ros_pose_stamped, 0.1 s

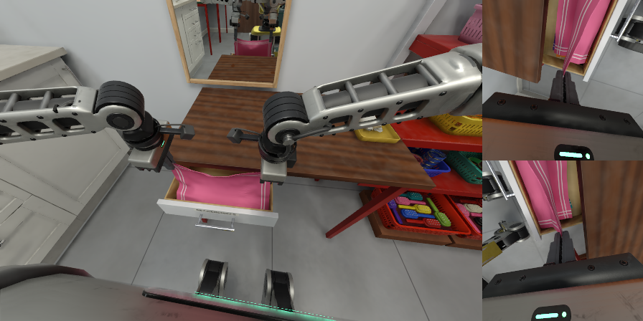R 369 -24 813, 20 0 -98, 98 2 20, 2. L 364 244 814, 20 4 -98, -98 -2 -20, 2. Base. Head 8 50. Camera 116 11 1163, 64 9 -77, 14 -99 0
right_pose: {position: {x: 0.3691, y: -0.0242, z: 0.8135}, orientation: {x: 0.696, y: 0.710, z: 0.073, w: 0.072}}
right_gripper: {position: 0.0019}
left_pose: {position: {x: 0.3638, y: 0.2438, z: 0.8144}, orientation: {x: -0.711, y: 0.696, z: -0.058, w: 0.085}}
left_gripper: {position: 0.0019}
base: {forward: 0.0000, left: 0.0000, turn_left: 0.000}
head: {pan: 0.140, tilt: 0.874}

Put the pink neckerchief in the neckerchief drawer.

right_pose: {position: {x: 0.3917, y: -0.0241, z: 0.8007}, orientation: {x: 0.696, y: 0.711, z: 0.075, w: 0.072}}
right_gripper: {position: 0.0000}
left_pose: {position: {x: 0.3863, y: 0.2446, z: 0.8014}, orientation: {x: -0.711, y: 0.695, z: -0.059, w: 0.085}}
left_gripper: {position: 0.0000}
head: {pan: 0.139, tilt: 0.873}
